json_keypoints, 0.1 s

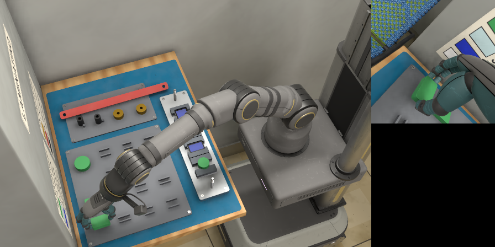R 663 151 859, 0 0 -100, 100 0 0, 40, tips 13 13 104, 20 65 105, 6 65 105. Base. Camera 614 655 1980, -18 -52 -83, -94 33 0
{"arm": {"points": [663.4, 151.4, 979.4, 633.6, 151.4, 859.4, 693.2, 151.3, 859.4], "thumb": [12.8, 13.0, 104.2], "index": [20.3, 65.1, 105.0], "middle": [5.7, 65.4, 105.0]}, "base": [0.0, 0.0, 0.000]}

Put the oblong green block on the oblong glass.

{"arm": {"points": [623.2, 134.7, 1001.1, 601.0, 134.7, 881.1, 645.6, 134.6, 881.2], "thumb": [13.5, 23.9, 102.6], "index": [19.7, 58.8, 104.2], "middle": [5.5, 60.8, 103.8]}, "base": [0.1, -0.2, 0.000]}
